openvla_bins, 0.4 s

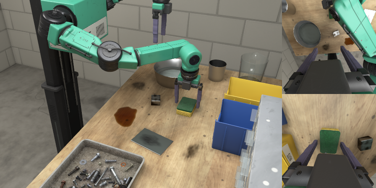R 193 36 1200, 5 77 63, -91 -22 34, 80. L 75 -236 1168, 0 84 54, -40 50 -77, 80. Camera 1620, 0 -84 -54

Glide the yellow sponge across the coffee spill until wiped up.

129 137 135 130 128 128 255 128 128 128 128 128 128 255
